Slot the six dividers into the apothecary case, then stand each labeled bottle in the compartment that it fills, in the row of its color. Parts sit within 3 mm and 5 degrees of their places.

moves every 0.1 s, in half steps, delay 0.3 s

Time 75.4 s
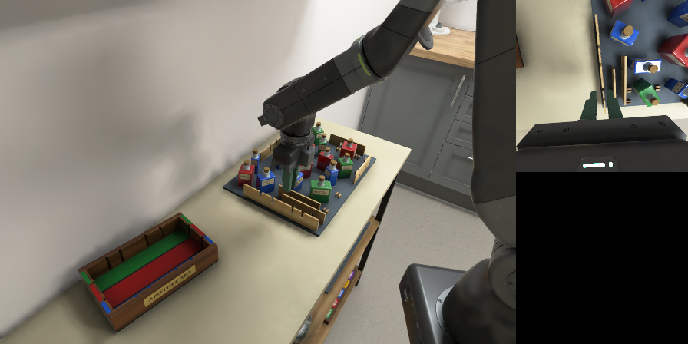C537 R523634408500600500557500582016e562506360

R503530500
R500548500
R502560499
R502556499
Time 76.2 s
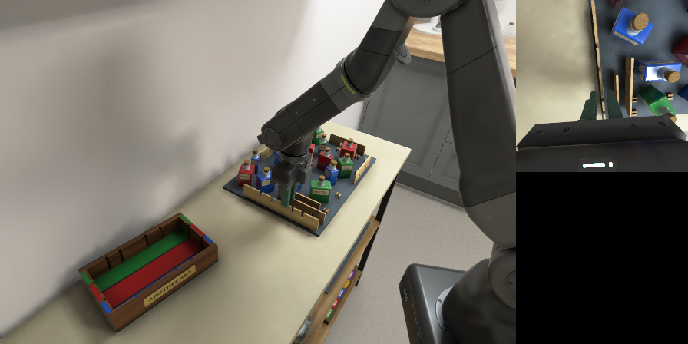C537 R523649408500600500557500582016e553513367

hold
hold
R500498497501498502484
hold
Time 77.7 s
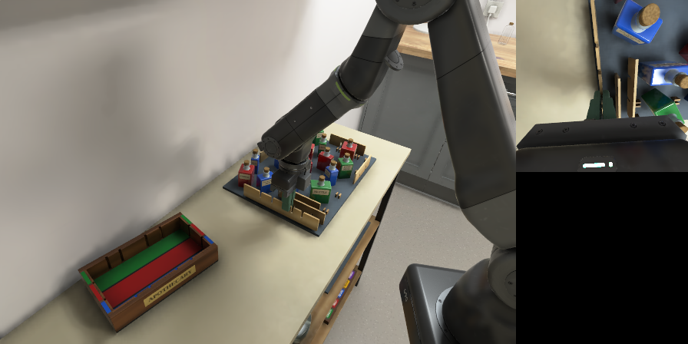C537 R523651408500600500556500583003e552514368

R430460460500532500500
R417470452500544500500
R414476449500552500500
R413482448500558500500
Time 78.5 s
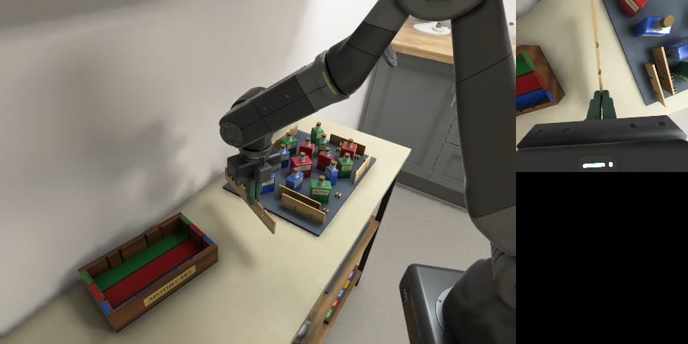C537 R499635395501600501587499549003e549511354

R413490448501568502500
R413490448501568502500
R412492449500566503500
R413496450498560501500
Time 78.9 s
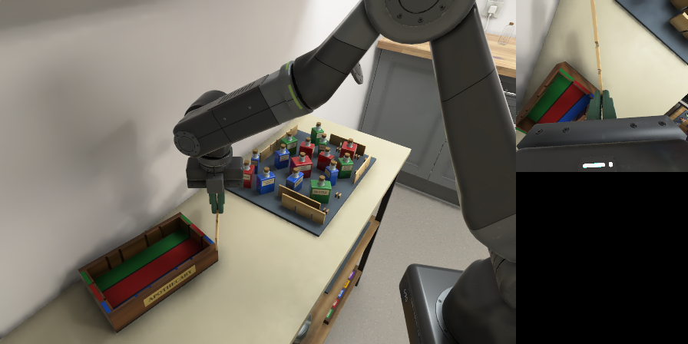C537 R480633384500600500600500500003e541515348

R416498451498554501500
R424502455501544502500
R434508462501534502500
R450516470498522501500
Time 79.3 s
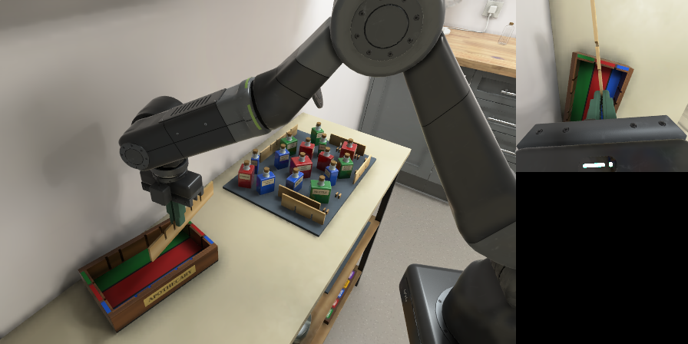C537 R460632372500600500588500453003e531522342

R467520480498514501500
R483518490
R496516498
hold
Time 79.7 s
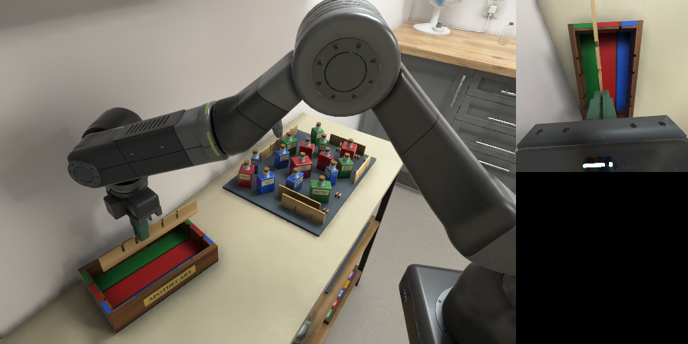C537 R445634364500600500573500432003e523531338

R503502500
hold
hold
hold
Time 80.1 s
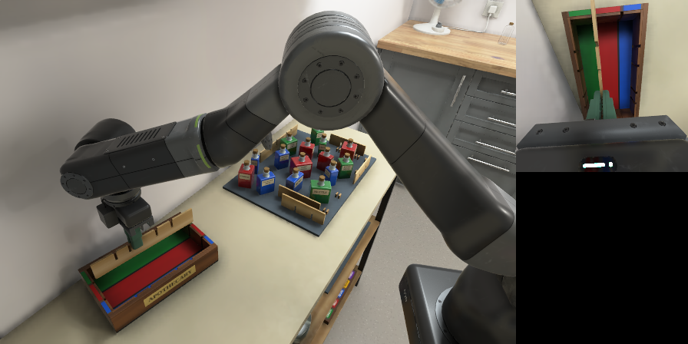C537 R443637363500600500571500430003e520534338

hold
hold
R503498500
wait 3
R494500499
R486502498
R490508497
R497512500
R502510499
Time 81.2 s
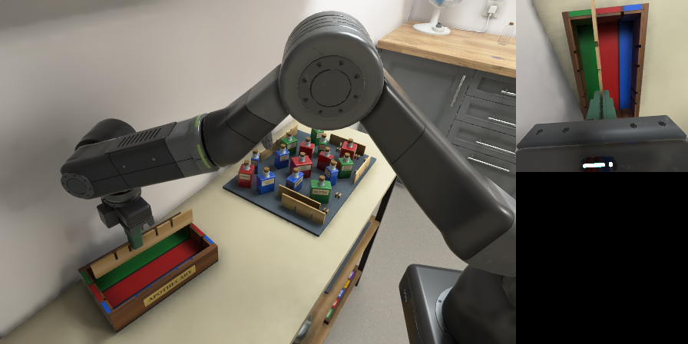C537 R443637363500600500571500430003e520534338

R502506499
R502504499
R503504500
hold
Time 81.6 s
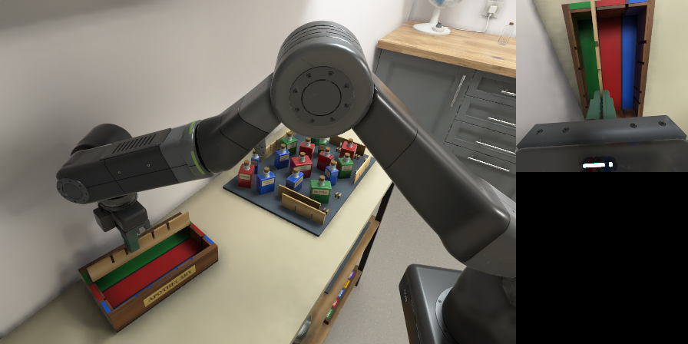C537 R441640363500600500571500430003e518537338

hold
hold
R500514500
R500528500
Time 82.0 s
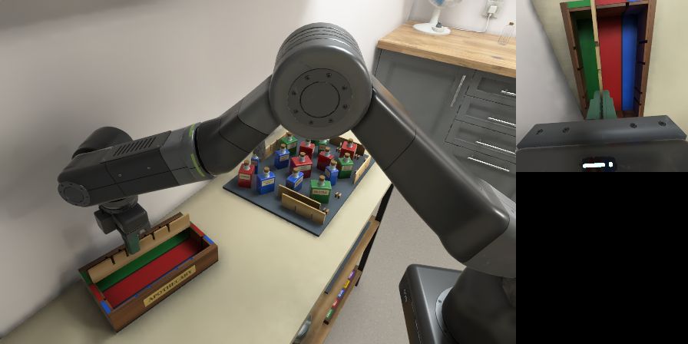C537 R441641362500600500571500430003e518537338

R503536500
R503532500
R503526500
R502516499500502500510
R502506499
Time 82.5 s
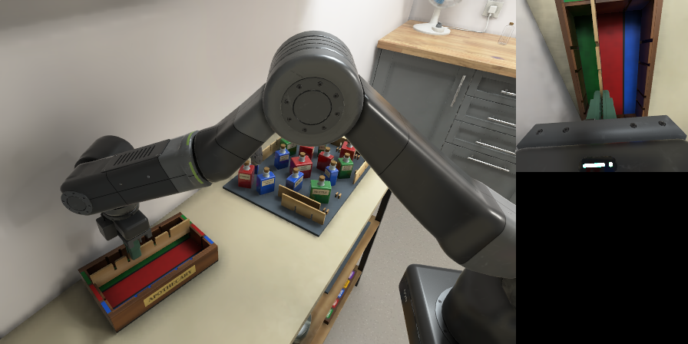C537 R441646362500600500571500430003e516540338

hold
hold
hold
hold
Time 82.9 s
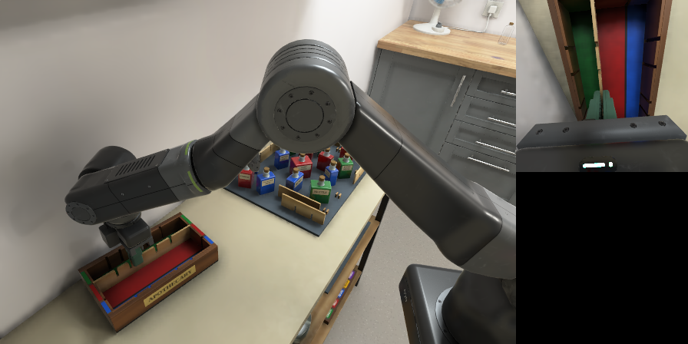C537 R441650362500600500570500429012e515542338

R502482503
R506466508
R518456524
R532456543501498502500
R546460565
R554466579501498502503
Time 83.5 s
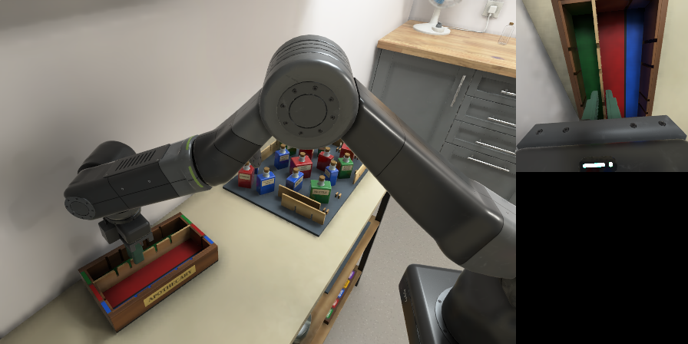C537 R441647363500600500570500429013e516540338

R558474587503496500500
R560480587504496502500
R560484587505496504500
R560484587504496505500
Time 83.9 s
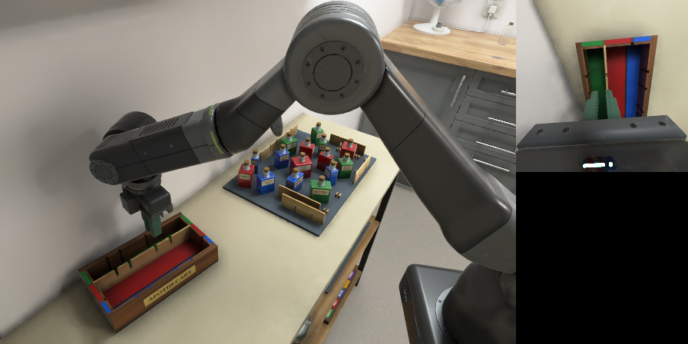C537 R450639376499600501571501430013e523531345

R558486587504496505500
R560488587505496504500
R560488587505494504500
R559488586505494504500
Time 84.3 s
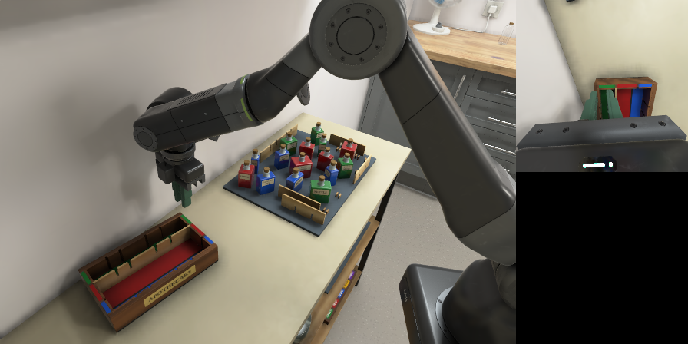C537 R463635396496600503573505432016e531525354

R558488587505496504500
R559486586504496505500
R560486587504494505500
R560488587
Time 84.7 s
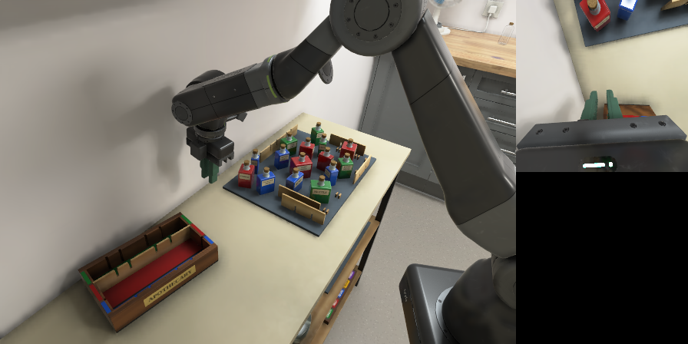C537 R476633415493600506576510436016e539522363

R559488586504496502500
R559488586504496502500
R561488584501496502500
R559490586501496502500
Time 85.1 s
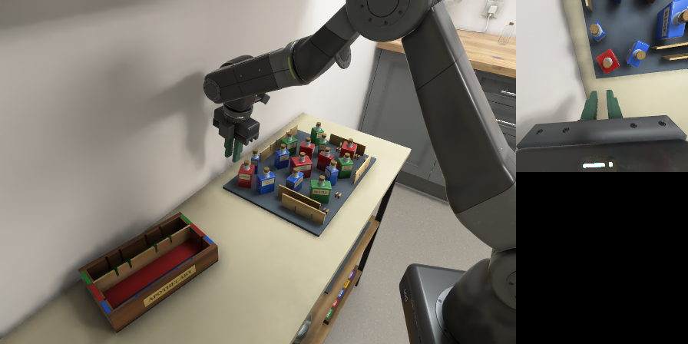C537 R488630434490599508578513438016e546521372

R561494584501496502500
R558496581
R554500575502498499500
R546506565
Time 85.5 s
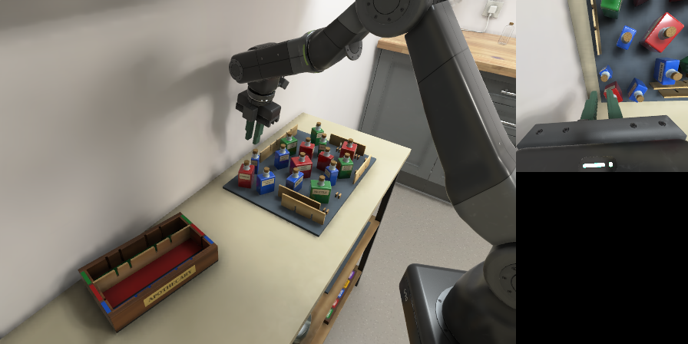C537 R501628454488599509579515441016e552523382

R537512550500498500500
R526518535500498500500
R513518518
R505516504
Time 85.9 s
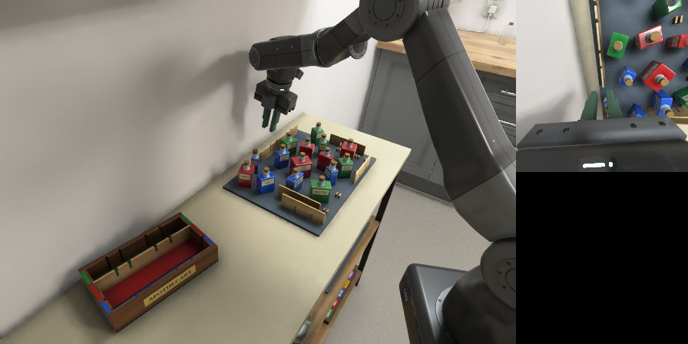C537 R513629472488599509581515443016e557529394

R503508498
hold
hold
hold
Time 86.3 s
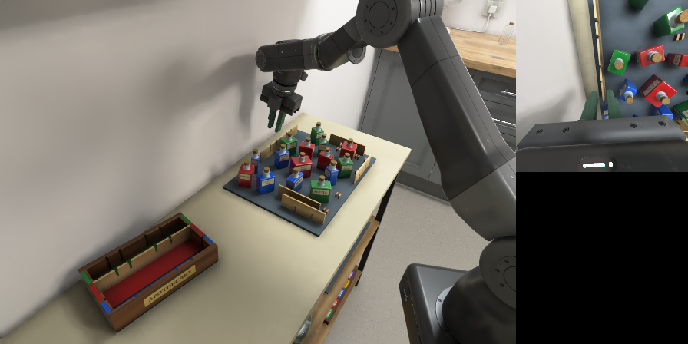C537 R516633476488599508581515443016e557531396

hold
hold
R499496496
hold
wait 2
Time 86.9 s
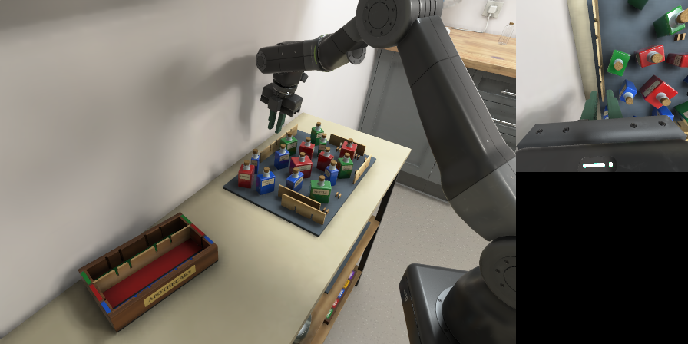C537 R516634476488599509581515443016e557531396

R501508502
R498518504
R498532504
R500540500
R502536499
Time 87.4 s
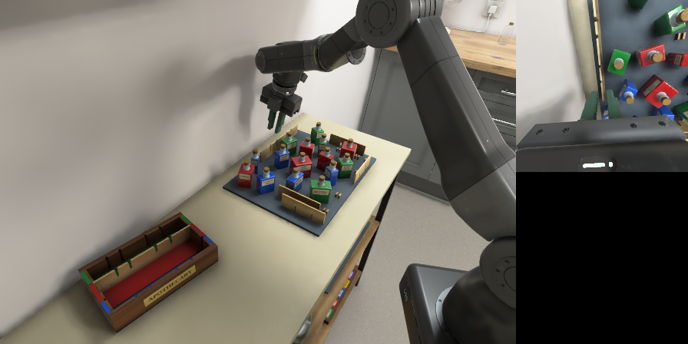C537 R516634476488599509581515443016e557531396

R502528499
R500526500
R497526500
R497522500
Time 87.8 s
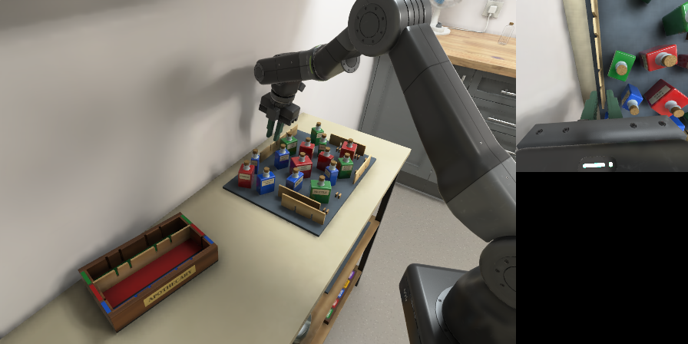C537 R515643476488599508581515443016e555536399

R500514500
R503504498
R506500495
R508498491
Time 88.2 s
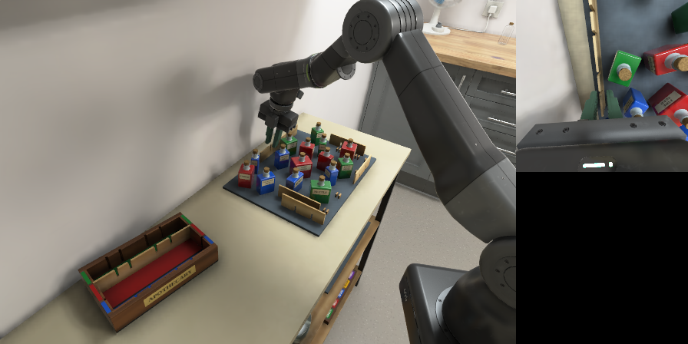C537 R515648477488599508581515443016e553539401

R510498493
R505502496
R497508502
R494512502
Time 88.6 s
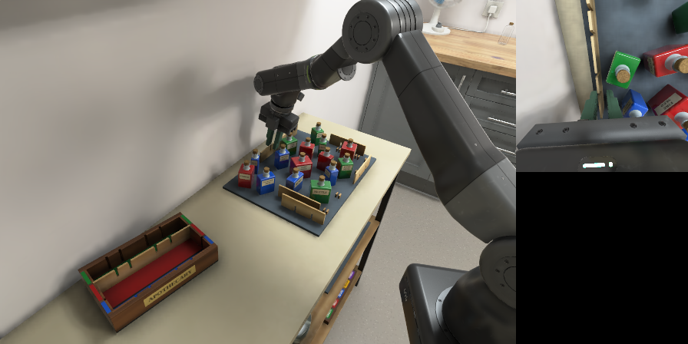C537 R516649476488599509581515443016e554538401

R496514501500500500484
R499514498
hold
hold
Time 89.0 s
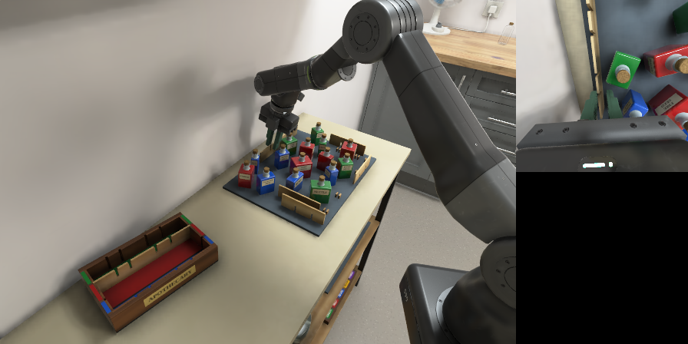C537 R515650477487599509581516443016e553540401

hold
hold
R502482499
R502464499
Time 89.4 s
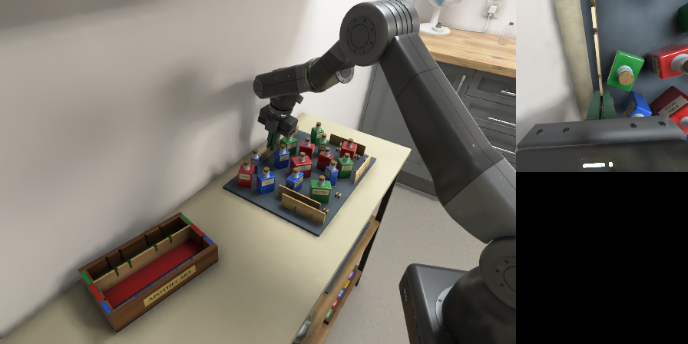C537 R515651477487599509581515443003e553540402

R504438495
R504420489500498500500
R507410472500490500500
R511412454500482500500
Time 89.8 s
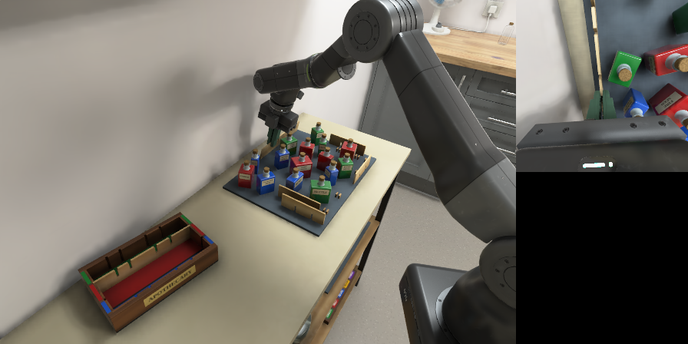C537 R515646477487599509581515443003e554539401

R513426430500472500500
R514448412499460498500
R514472399499448498500
R511490394500440500500
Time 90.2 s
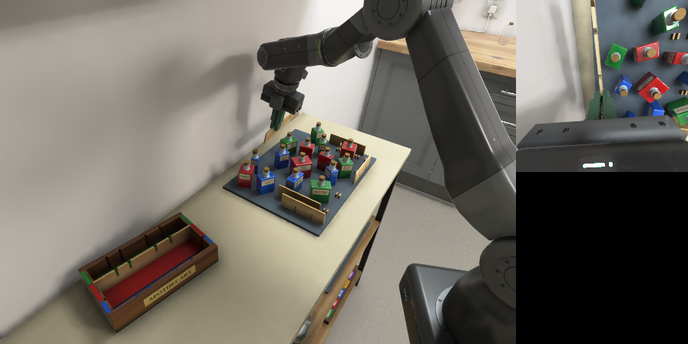C537 R516628470486599508586516452003e558527393

R505500394500434500500
R501504394500432497500
R494506399499432496500
R490504403499432496500
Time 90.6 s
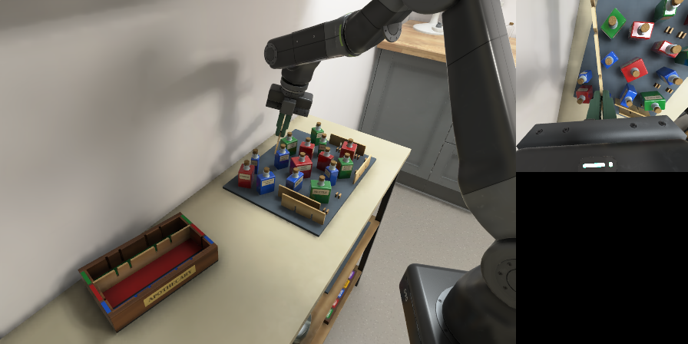C537 R519623445485599501599516497003e564512377

R484504409500430497500
R481504412500430497500
R475504416502432496500
R469504418503432498500
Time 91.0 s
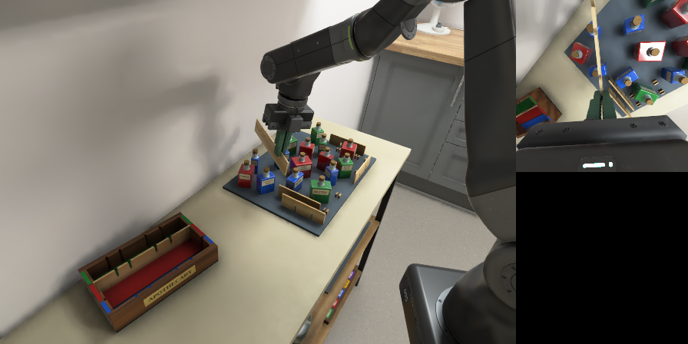C537 R516625424489599495588513547003e564508368

R464504419503430498500
R461504424505430496500
R456504428506432498500
R449504428504432499500
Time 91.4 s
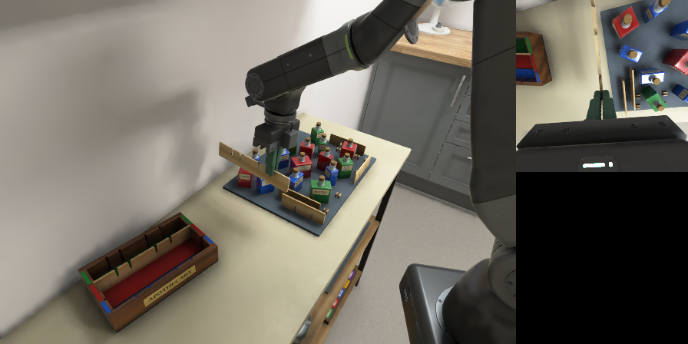C537 R511626409494600492558510581003e561506362

R443504430504432499500
R437506432504432499500
R429506436506432501500
R423508438505434504500
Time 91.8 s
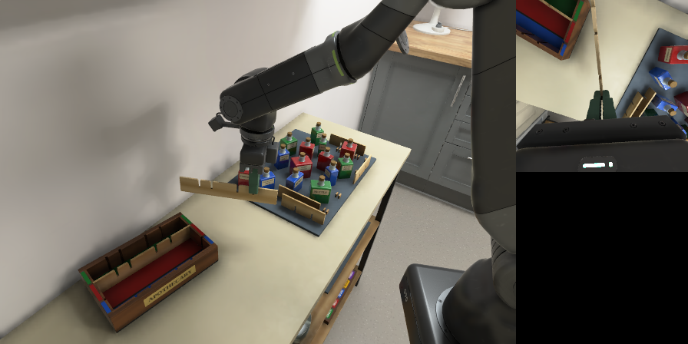C537 R500627393499600495509505599003e555507353

R417512440502438503500
R416512445502444503500
R424516455502454503500
R434520462501466502500
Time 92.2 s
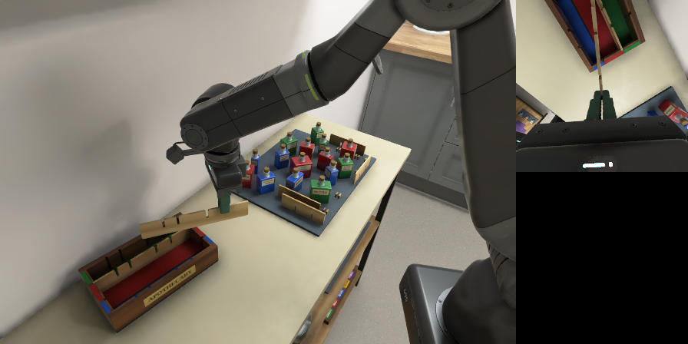C537 R481629378501600499454501589003e544512345

R450524473500478500500
R467526482500486503500
R484522492500492503500
R496516498
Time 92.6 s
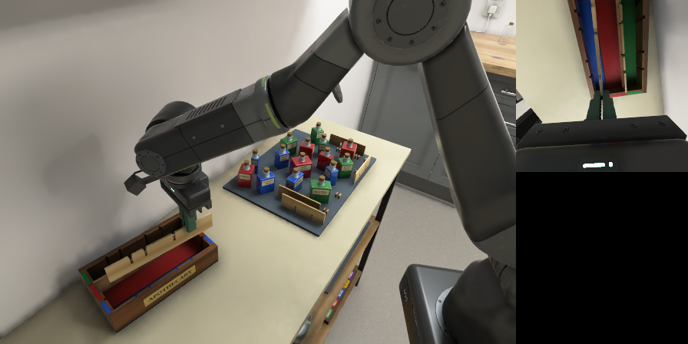C537 R468633370501600500433500574003e536517341

R500508500
hold
hold
hold
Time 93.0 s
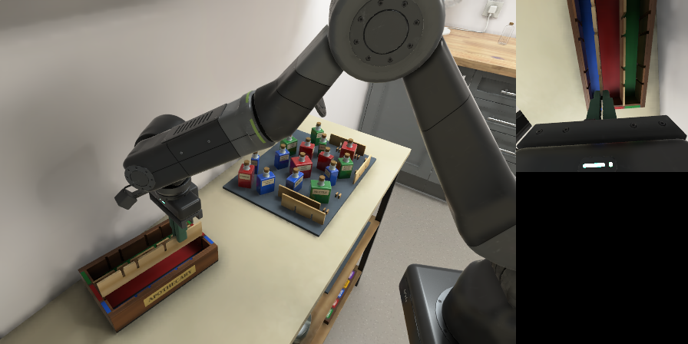C537 R464638368500600500429500571003e531522340

hold
R503498500
hold
hold
R503500500
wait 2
R502502499
R502508499
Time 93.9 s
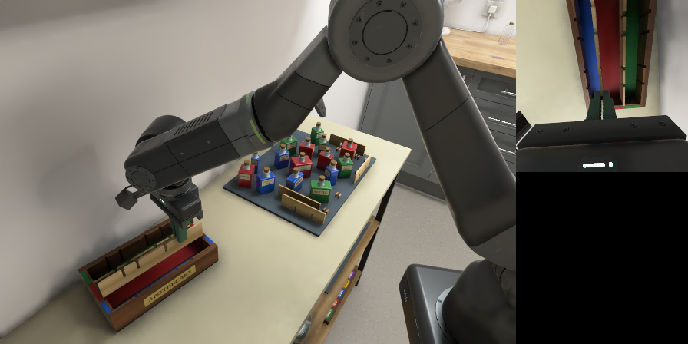C537 R464638368500600500429500571003e531522341

R503510500
R503506500
R502504499
R502504499
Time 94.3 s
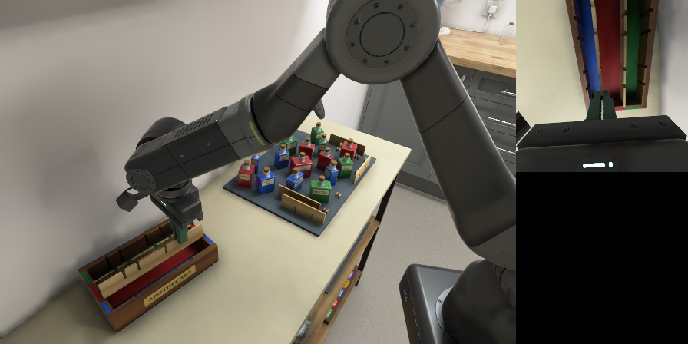C537 R464639368500600500429500571003e531522341

hold
hold
hold
R502512499
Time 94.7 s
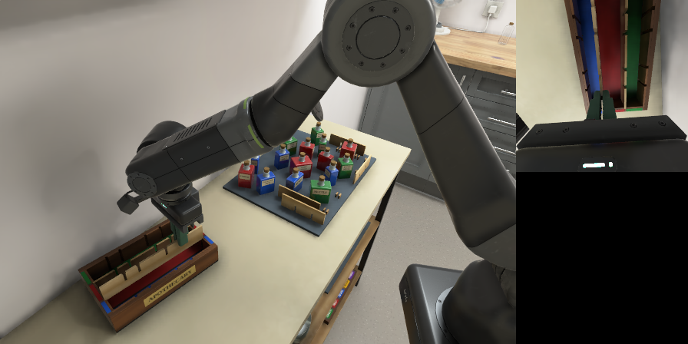C537 R464641368500600500429500571003e530523341

R502528499
R502536499
R503534500
R503526500
R502516499500500500510
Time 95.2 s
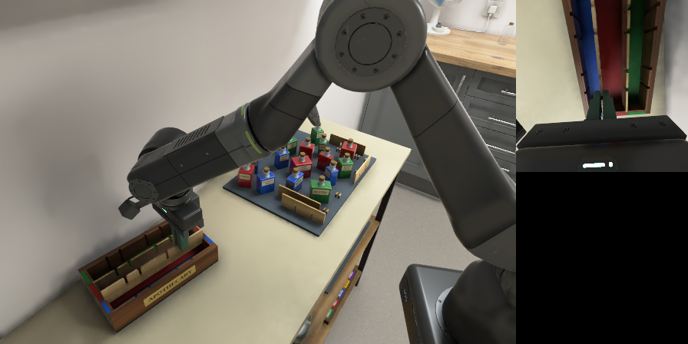C537 R464645368500600500429500571003e529524341

R502506499
hold
hold
hold
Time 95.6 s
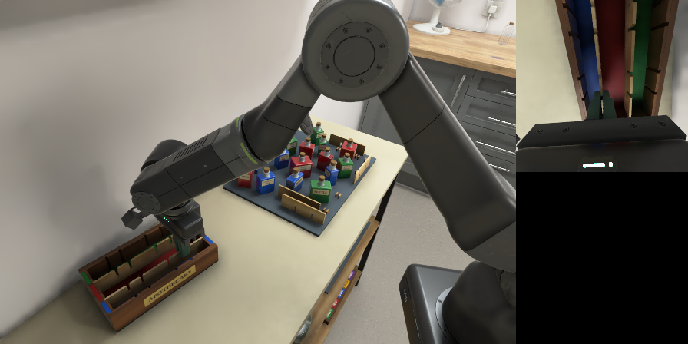C537 R464650368500600500429500571003e526528341

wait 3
R503482500
R508466507500502500500
R525456524500506500500
R542456543500508500500
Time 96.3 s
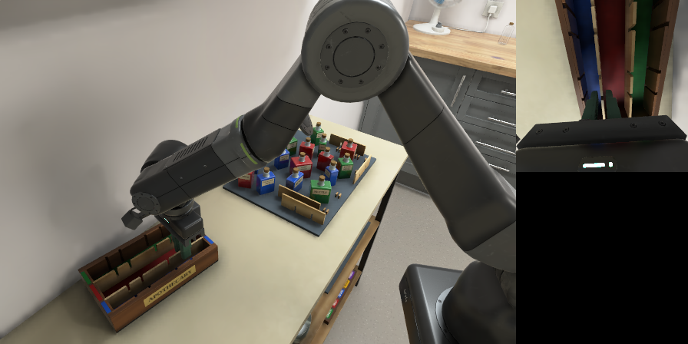C537 R464650368500600500429500571013e526528342

R560460560500512500500
R571470572500518500503
R576478578500522500500
R579484578500522500500
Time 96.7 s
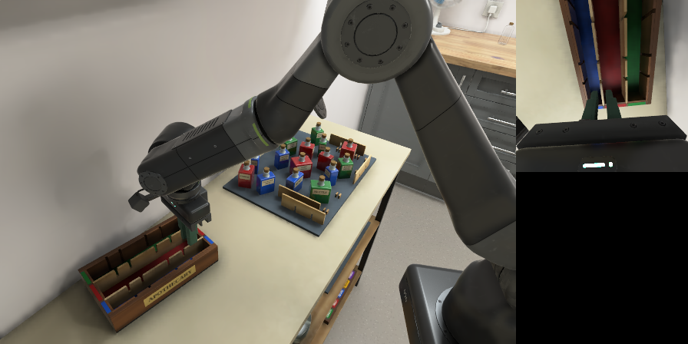C537 R469642374500600500432500573013e532522344

R578486577500524500500
R576488578502528499500
R579490578502528499500
R579490578502528499500
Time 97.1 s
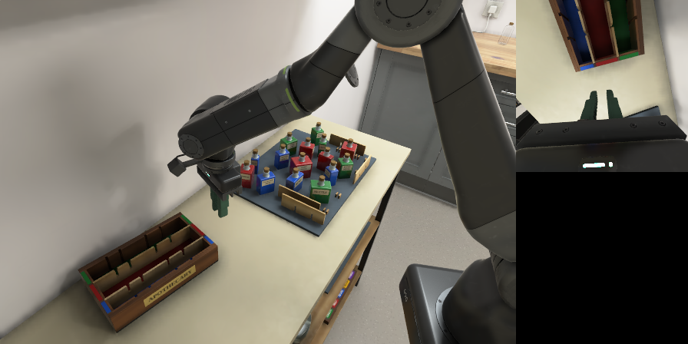C537 R487637392499600500445500584016e544514354

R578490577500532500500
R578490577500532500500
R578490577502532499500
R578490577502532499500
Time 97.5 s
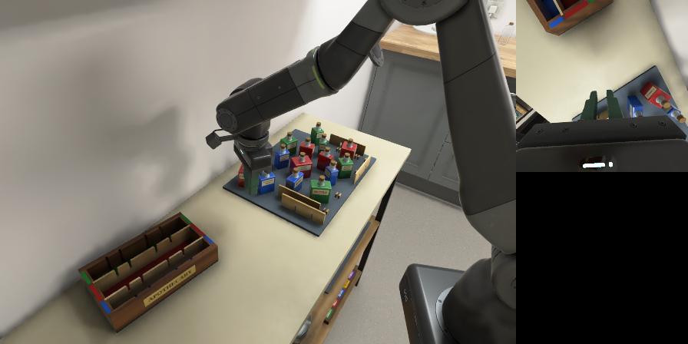C537 R502635407500600500462500593016e550512361

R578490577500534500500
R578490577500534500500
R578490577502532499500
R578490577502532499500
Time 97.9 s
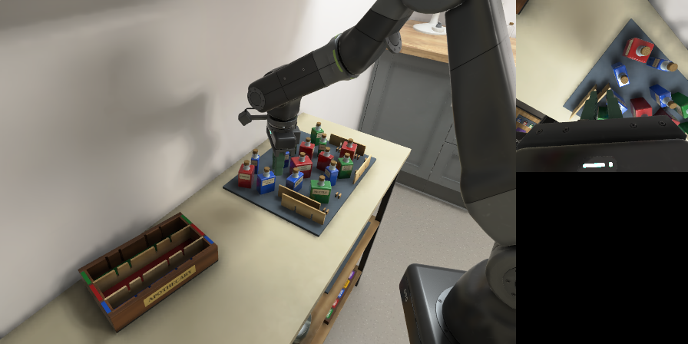C537 R521633427500600500489500599016e560511372

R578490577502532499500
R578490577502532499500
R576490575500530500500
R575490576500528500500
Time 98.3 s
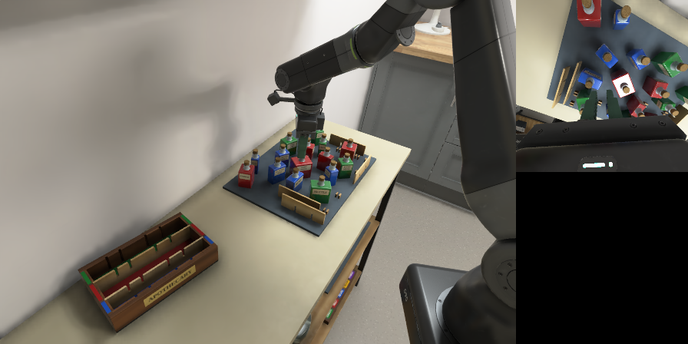C537 R535631442500600500511500599016e566512379

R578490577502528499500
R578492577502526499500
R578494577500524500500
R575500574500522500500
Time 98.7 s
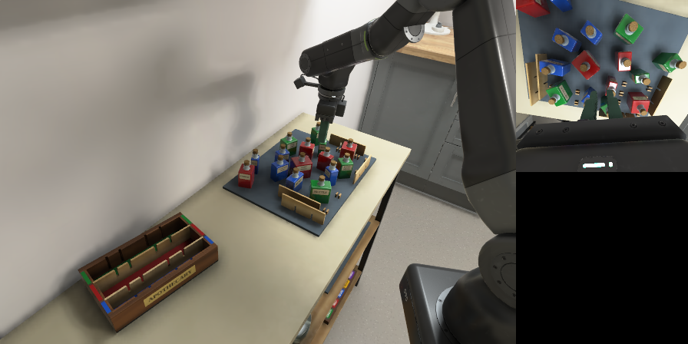C537 R554629462500600500536500593016e575516391

R569504568502518499500
R560508560502514499500
R548514547500510500500
R535520534500508500500
